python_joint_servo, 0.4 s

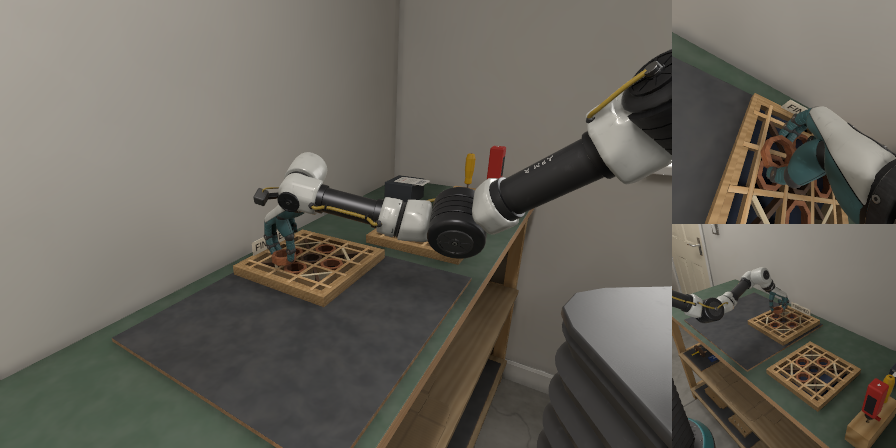R joints 36 33 63 8 -74 33, 544 -568 70, -5 4 -100, 67 -74 -6, 49, tips 16 15 126, 21 79 126, 4 79 126, -10 40 66, -21 39 59. Torso joints 396. Base. Camera 405 276 469, 1 -93 -36, -100 0 -2
arm.servo_j([0.636, 0.570, 1.098, 0.133, -1.292, 0.585])
arm.gripper.move(0.049)
arm.move_thumb(0.016, 0.015, 0.126)
arm.move_index(0.021, 0.079, 0.126)
arm.move_middle(0.004, 0.079, 0.126)
arm.move_ring(-0.010, 0.040, 0.066)
arm.move_little(-0.021, 0.039, 0.059)
torso.move(0.396)
base.move(0.000, 0.000, 0.000)

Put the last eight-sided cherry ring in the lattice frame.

arm.servo_j([0.634, 0.568, 1.104, 0.130, -1.296, 0.587])
arm.gripper.move(0.034)
arm.move_thumb(0.017, 0.028, 0.124)
arm.move_index(0.021, 0.073, 0.126)
arm.move_middle(0.004, 0.073, 0.125)
arm.move_little(-0.021, 0.040, 0.059)
base.move(-0.022, -0.034, -0.230)
